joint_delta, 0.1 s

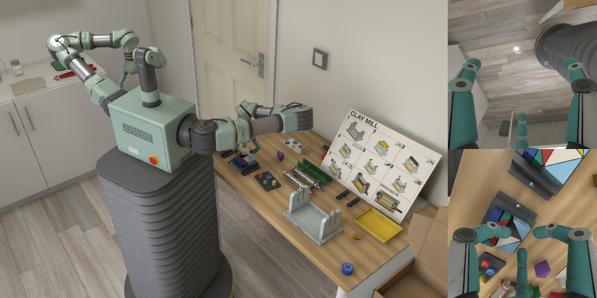R joints 89 41 -108 126 -132 85 -98, 402 -151 58, 10 7 -99, 95 -30 7, 40, tips 0 -29 133, 24 14 133, -24 13 133. L joints 0 114 21 134 -92 105 -75, 277 358 304, 0 0 -100, 0 -100 0, 142, tips 0 82 147, 71 -41 147, -71 -41 147. Torso joints 358. Base. Camera -839 -939 1187, 64 47 -60, 57 -82 -4

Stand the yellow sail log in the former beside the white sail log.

R469392565331543556674501t500500500i500500500m500500500 L500500500500500500500500 B500500500
